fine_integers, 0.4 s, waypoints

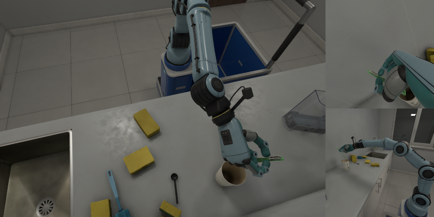R 299 869 250, -77 47 -42, 54 84 -5, 2, tips 20 40 129, 22 65 131, 8 54 75, -12 51 67, -26 49 61. Camera 628 914 756, -15 -49 -86, -97 26 2
29943,86944,25028,-6009,-19319,-3176,213,2030,3983,12864,2193,6550,13052,788,5402,7479,-1222,5055,6726,-2592,4946,6091

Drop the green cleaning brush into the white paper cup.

31292,88528,25020,-5078,-18869,-3398,0,2094,4771,12538,2331,5850,12647,788,5413,7486,-1248,5088,6714,-2508,4884,6135
